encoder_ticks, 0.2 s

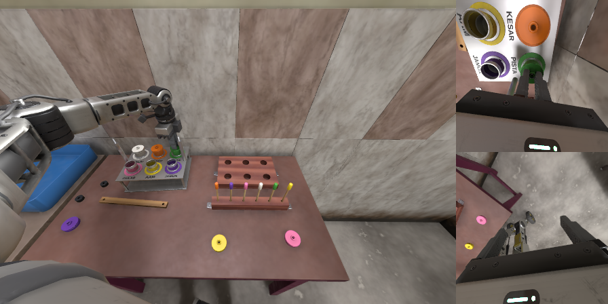R joints 107 102 -95 129 -85 101 -132, 269 -401 1053, 1 0 -100, -34 -94 0, 110. L joints 80 51 -89 67 -93 80 -65, 529 377 928, 1 0 -100, 99 14 1, 13. Torso joints 464. Base. Camera 117 22 1343, 71 21 -68, 28 -96 0
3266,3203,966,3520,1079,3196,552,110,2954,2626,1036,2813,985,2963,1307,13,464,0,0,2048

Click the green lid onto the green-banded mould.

3266,3194,966,3516,1081,3197,557,110,2934,2613,1031,2791,985,2944,1298,6,463,0,0,2048
